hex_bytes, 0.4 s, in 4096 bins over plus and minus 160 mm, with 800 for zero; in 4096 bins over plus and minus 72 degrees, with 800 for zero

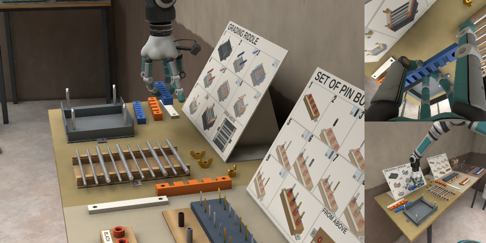R -57 452 1543, 0 100 0, -98 0 -19, 21, tips 0 -19 146, 100 -32 140, 10 15 145, -10 15 146, -94 -31 143. Base. Camera 578, 0 33 94, 100 1 0

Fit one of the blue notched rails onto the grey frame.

7E7AF27827FF7FEB5CF648008008008008008008007F38007F07F1808830814820800800800
